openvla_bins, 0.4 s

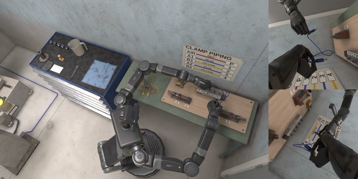R 603 100 1375, 86 -34 39, -51 -65 56, 0, tips 18 38 108, 19 52 108, 7 44 70, -10 40 63, -22 40 57. L 570 -38 1457, 92 -9 38, -33 -69 64, 0, tips 17 -38 107, 19 -51 109, 7 -45 62, -10 -43 56, -22 -42 51. Base. Camera 1594, -16 -46 -87

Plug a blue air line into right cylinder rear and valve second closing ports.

173 125 170 128 128 128 0 128 128 128 128 128 128 128 128 128 128 128 128 128 128 128 180 132 168 127 125 127 1 128 128 128 128 128 128 128 128 128 128 128 128 128 128 128 128 128 128
